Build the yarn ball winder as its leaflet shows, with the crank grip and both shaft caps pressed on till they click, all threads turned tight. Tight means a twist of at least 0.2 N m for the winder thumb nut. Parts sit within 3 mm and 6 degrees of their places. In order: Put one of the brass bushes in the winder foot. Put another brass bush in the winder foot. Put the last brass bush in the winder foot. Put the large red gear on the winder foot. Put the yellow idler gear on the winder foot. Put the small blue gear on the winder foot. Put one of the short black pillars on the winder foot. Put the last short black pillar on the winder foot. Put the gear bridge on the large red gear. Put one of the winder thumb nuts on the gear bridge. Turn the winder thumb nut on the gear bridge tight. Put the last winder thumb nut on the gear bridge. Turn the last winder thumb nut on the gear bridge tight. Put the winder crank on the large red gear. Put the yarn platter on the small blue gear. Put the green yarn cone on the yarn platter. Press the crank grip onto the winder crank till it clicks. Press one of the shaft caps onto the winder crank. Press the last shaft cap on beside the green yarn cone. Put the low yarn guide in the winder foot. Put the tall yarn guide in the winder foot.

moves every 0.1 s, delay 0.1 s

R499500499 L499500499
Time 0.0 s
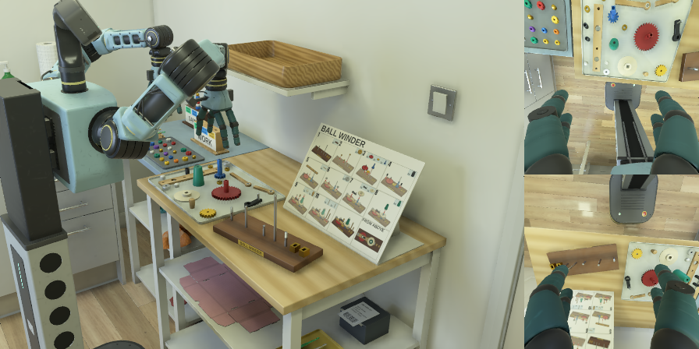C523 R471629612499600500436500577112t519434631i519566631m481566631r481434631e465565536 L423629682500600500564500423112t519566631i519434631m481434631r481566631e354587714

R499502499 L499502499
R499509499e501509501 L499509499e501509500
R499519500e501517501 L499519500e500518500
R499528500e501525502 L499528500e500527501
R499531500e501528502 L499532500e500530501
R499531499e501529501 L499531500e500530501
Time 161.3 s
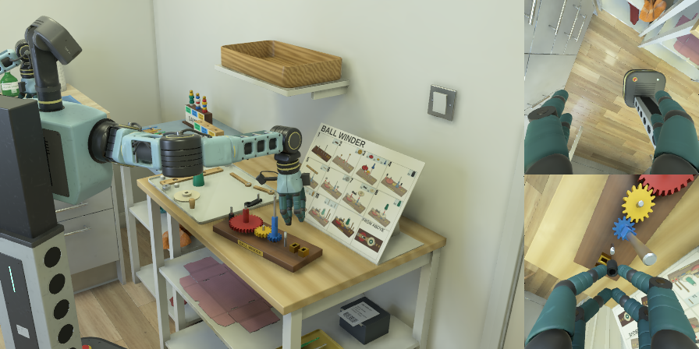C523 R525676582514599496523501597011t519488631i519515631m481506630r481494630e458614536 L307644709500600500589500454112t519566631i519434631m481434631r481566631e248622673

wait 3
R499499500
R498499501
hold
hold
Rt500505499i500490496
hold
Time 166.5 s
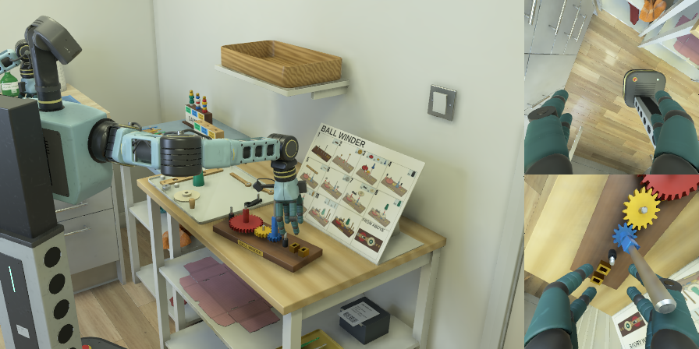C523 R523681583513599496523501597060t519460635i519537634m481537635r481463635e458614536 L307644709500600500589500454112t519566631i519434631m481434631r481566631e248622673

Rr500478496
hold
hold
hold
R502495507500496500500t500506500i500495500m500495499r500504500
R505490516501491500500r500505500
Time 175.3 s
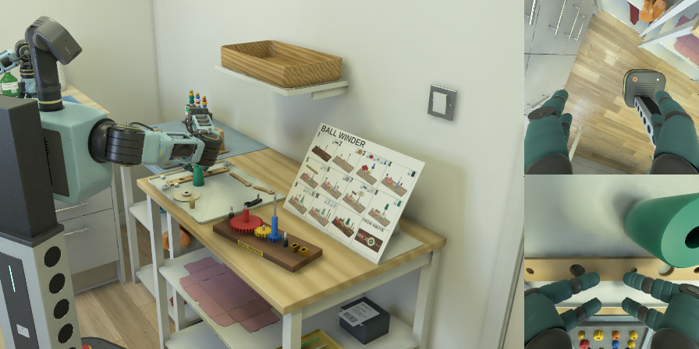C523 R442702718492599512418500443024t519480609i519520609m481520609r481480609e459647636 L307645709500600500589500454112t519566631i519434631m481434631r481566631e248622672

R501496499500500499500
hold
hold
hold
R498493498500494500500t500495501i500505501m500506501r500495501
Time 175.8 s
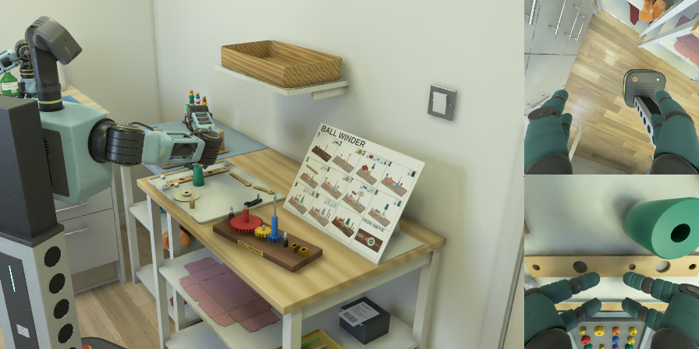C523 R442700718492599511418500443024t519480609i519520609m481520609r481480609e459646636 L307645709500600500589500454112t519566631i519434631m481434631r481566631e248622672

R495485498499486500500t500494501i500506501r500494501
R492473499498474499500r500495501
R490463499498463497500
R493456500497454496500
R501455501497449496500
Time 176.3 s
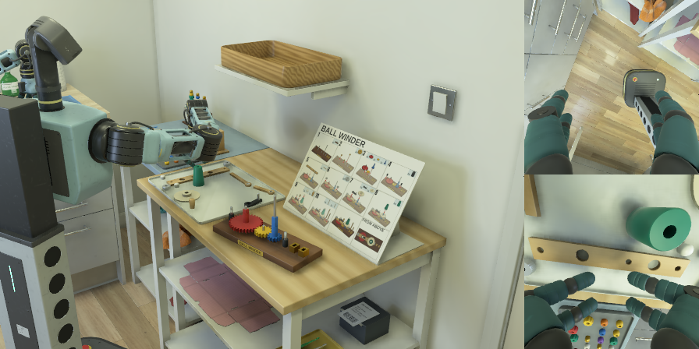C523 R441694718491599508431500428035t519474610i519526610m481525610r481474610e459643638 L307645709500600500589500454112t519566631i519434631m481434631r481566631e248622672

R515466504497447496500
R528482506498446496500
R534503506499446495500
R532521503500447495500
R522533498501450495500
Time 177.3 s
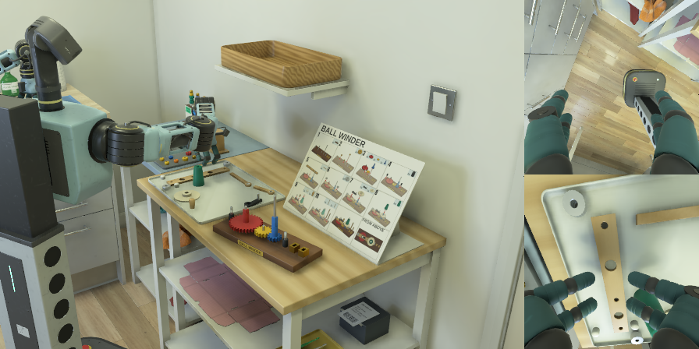C523 R451696719499600499548500413035t519474610i519526610m481526610r481474610e455639642 L307645709500600500589500454112t519566631i519434631m481434631r481566631e248622672

hold
R499507497
hold
hold
hold
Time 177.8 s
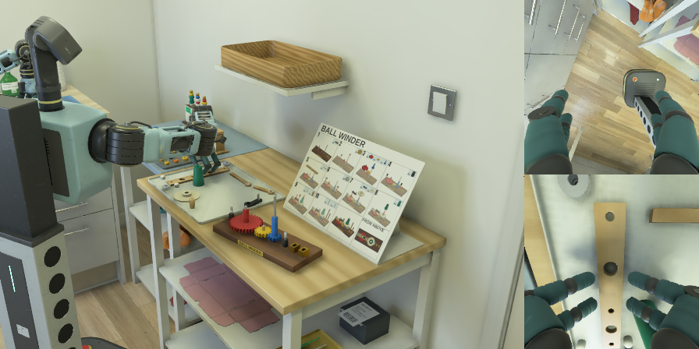C523 R450703717500600500557500418035t519474610i519526610m481526610r481474610e455642641 L307645709500600500589500454112t519566631i519434631m481434631r481566631e248622672

R500503499
R500507500
R500509500
R500509500
hold
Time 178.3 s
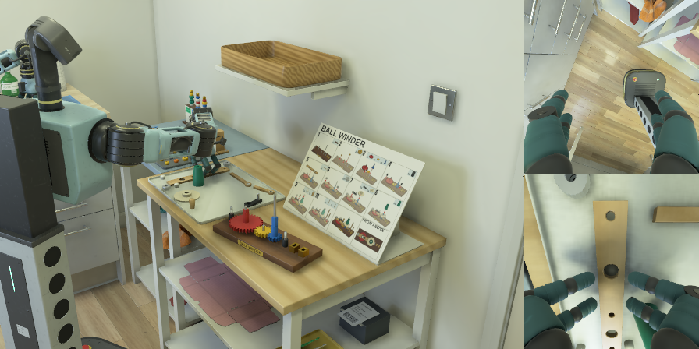C523 R450704718500600500557500418035t519474610i519526610m481526610r481474610e455642641 L307645709500600500589500454112t519566631i519434631m481434631r481566631e248622672

hold
hold
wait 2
R500500499t500504499i500496499m500496499r500504499
R500501499
hold
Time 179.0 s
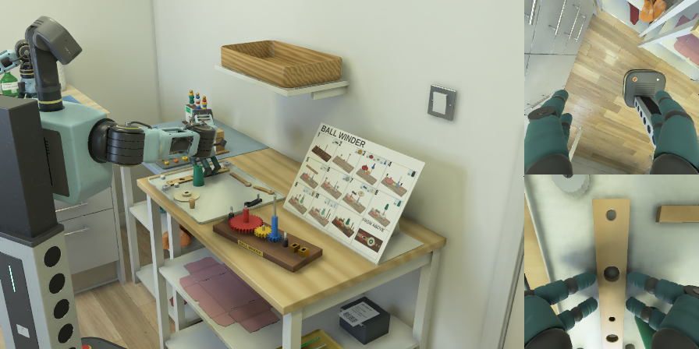C523 R450706718500600500557500418031t519477610i519524610m481523610r481476610e454643642 L307645709500600500589500454112t519566631i519434631m481434631r481566631e248622672

Rt500505499i500494499m500494499r500506499
Rt500505500r500505500
Rt500505500i500495500m500499500r500505500
Rt500501499i500497499m500497499r500503499
Rt500503498i500494497m500494497r500505497
Rt500503497i500493496m500493496
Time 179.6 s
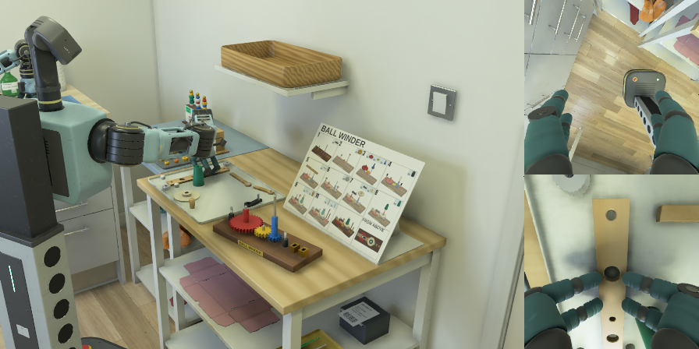C523 R450706718500600500557500418022t519481609i519519609m481520609r481481609e454643642 L307645709500600500589500454112t519566631i519434631m481434631r481566631e248622672

Rt500504497i500493496m500493496r500506496
Ri500492495m500492496r500507496
Rt500505497m500492495
Ri500491495m500491495r500508495
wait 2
R500496498
R500490498
R500479498
R500466498
R500450495
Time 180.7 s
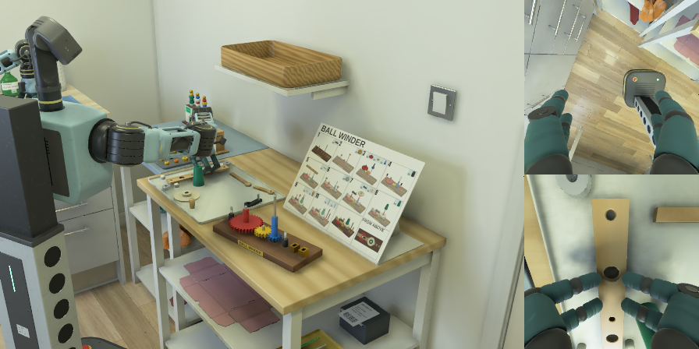C523 R450703718500600500557500418022t519481609i519519609m481519609r481481609e455642641 L307645709500600500589500454112t519566631i519434631m481434631r481566631e248622672

R499438490
R501435476
R505439460500499501500
R513449443499491501500
R520458430499481501500
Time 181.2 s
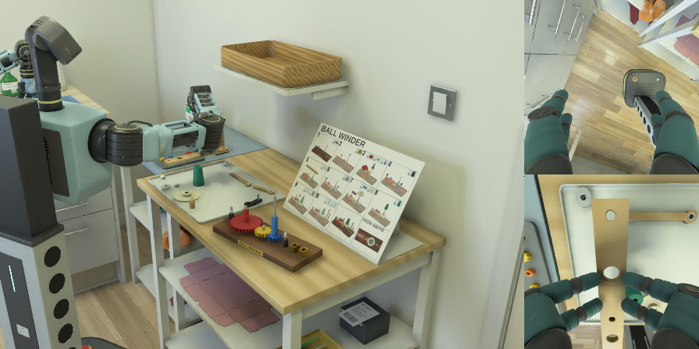C523 R451679709500600501558501419022t519481609i519519609m481519609r481481609e465633634 L307645709500600500589500454112t519566631i519434631m481434631r481566631e248622672

R527466423499470500500
R530470421499462500500
R532473420498458500500
R533474420498456500500
R533476419498455500500
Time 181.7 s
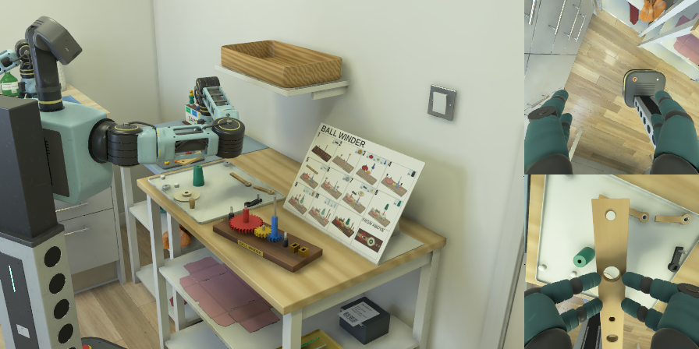C523 R460668684500600501585501447022t519481609i519519609m481519609r481481609e478631614 L307644709500600500589500454112t519566631i519434631m481434631r481566631e248622672

R532478419498454500500
R533481418498453500500
R534483418498453500500
R535485419498453500500
R536487419498453499500
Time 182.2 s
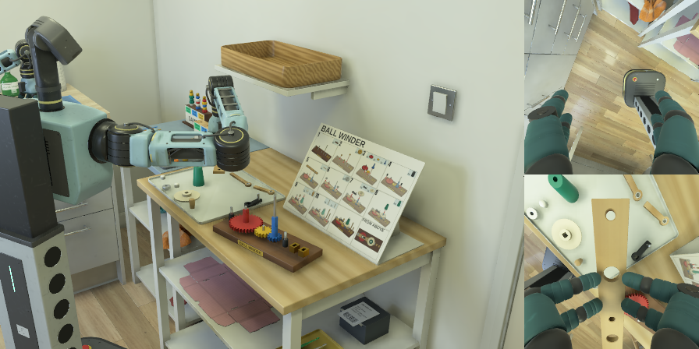C523 R473660654500600501600500504022t519481609i519519609m481519609r481481609e483628584 L307644709500600500589500454112t519566631i519434631m481434631r481566631e248622672

R536488419498452499500
R536489420498453500500
R535492423498458500500
R532494429498465500500
R526499438499476500500
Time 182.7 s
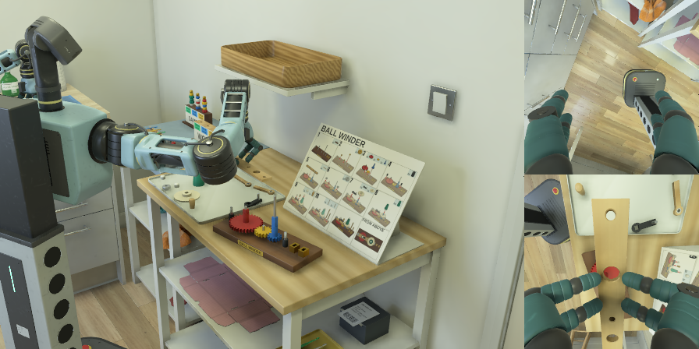C523 R487656625500600500581500559022t519481609i519519609m481519609r481481609e475624555 L307644709500600500589500454112t519566631i519434631m481434631r481566631e248622673

R521502448e472497464
R514506462e479501475
R509509474e485502483
Re492500492
R502505493
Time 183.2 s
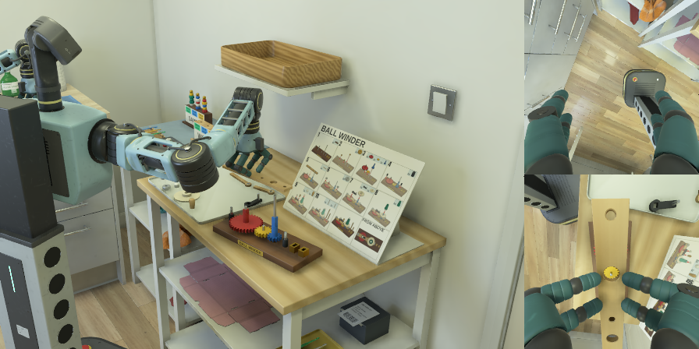C523 R493658608500600500570500571022t519481609i519519609m481519609r481481609e465623541 L307644709500600500589500454112t519566631i519434631m481434631r481566631e248622673

hold
hold
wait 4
R498499500
hold
hold
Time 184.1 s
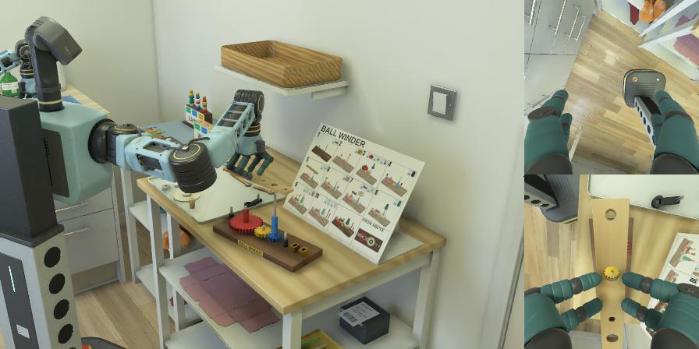C523 R494659607500600500570500571022t519481609i519519609m481519609r481481609e464623540 L307644709500600500589500454112t519566631i519434631m481434631r481566631e248622673

hold
hold
R500507499500499500500
R500513499
R500517499
R500516499
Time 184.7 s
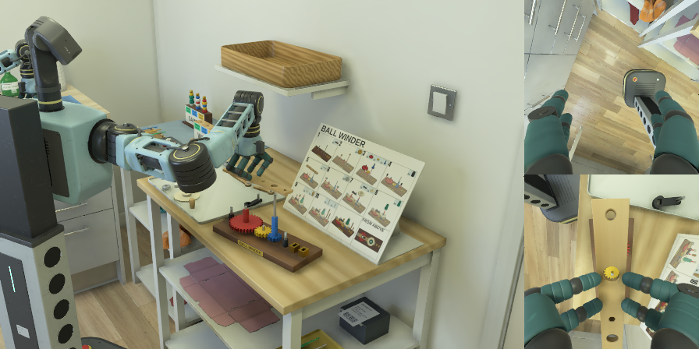C523 R494661607500600500570500572022t519481609i519519609m481519609r481481609e463622539 L307644709500600500589500454112t519566631i519434631m481434631r481566631e248622673

R500513499
R500513499
R499517499
R499525499
R499532499
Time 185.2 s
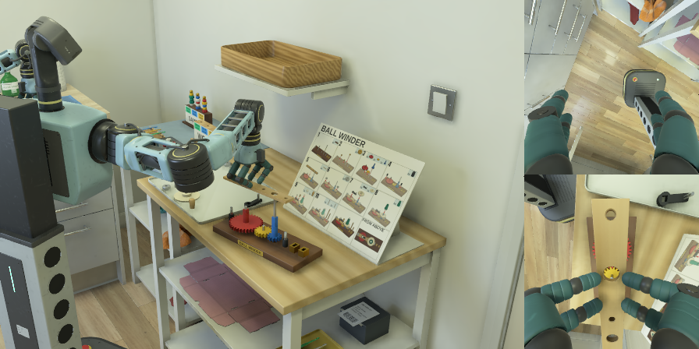C523 R494666607500600500569500572022t519481609i519519609m481519609r481481609e462622539 L307644709500600500589500454112t519566631i519434631m481434631r481566631e248622673

R500537499
R499537500e500502500
R499535500
R499531500
R499529499
